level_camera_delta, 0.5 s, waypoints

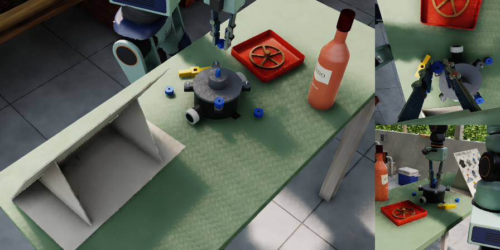R 96 846 1029, 0 100 0, 83 0 -56, 25. Camera 992, 0 77 64, 100 0 0

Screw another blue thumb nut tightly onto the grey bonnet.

R487486476499394501494
